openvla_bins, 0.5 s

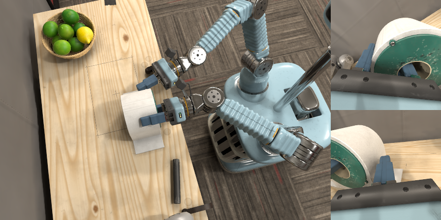R -85 -78 942, -85 50 -17, -53 -79 31, 0. L -67 23 861, -97 24 -7, -16 -39 91, 49. Camera 1859, -2 -36 -93

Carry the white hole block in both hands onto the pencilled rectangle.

130 137 125 128 128 128 0 128 126 130 132 127 128 107
